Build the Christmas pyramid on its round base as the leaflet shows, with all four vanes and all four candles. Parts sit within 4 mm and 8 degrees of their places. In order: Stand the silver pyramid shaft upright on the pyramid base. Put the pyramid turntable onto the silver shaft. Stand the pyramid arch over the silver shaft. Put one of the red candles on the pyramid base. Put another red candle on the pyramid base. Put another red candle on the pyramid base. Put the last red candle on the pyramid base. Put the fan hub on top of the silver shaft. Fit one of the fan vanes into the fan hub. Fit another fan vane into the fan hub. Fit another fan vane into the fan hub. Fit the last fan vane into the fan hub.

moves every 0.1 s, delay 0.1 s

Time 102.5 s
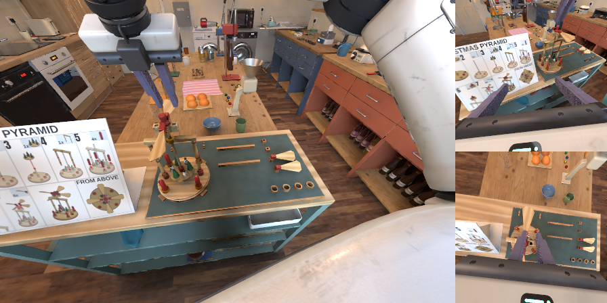C547 R465549339497592538600500509025e542497312 L399561258525556579597488478128e398586169 E479547

R549518529498520500507
R550521525499525500500e526506506
R548523521499528500500e522506504
R545523516499530500500
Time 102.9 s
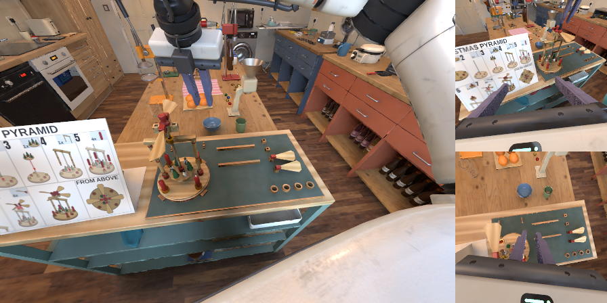C547 R486556352508593535597500477030e555500315 L399561258525556579597488478128e398586169 E479547

R543525512498531500500
R542526509499531500500
R541527506499530500500
R541529503499530501500
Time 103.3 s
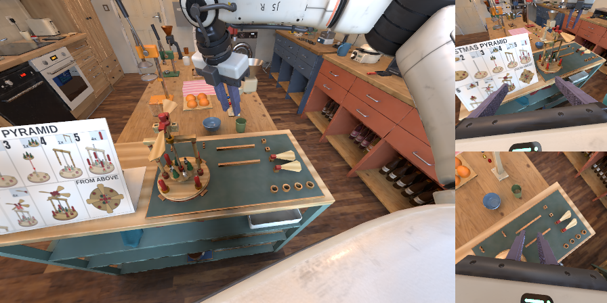C547 R506567357522594526576500435032e563505317 L399561258525556579597488478128e398586169 E479547

R541532500499530501500
R542536497499528501500
R542538494499526501500
R540539491500521501500
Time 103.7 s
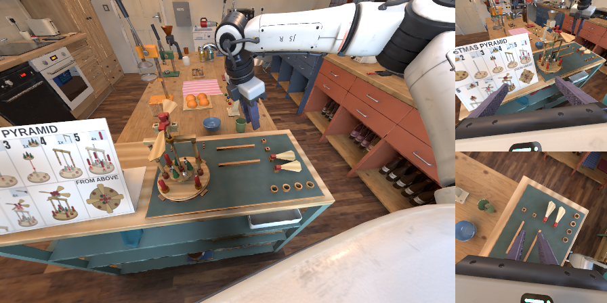C547 R525582357529595513540500408032e574512319 L399561258525556579597488478128e398586169 E479547

R536537489500517500500e528513495
R527529490500511500500
R517519492500506500500
R508509495
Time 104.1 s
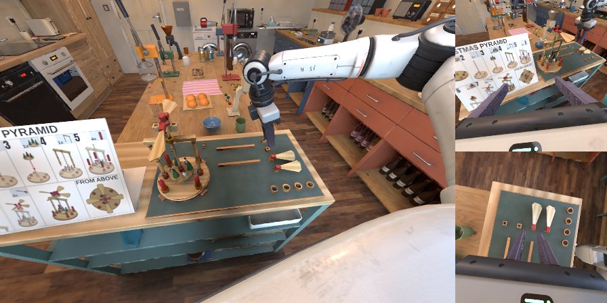C547 R540598353531595505514500401032e585518317 L399561258525556579597488478128e398586169 E479547

hold
hold
hold
R500500500
R501505500
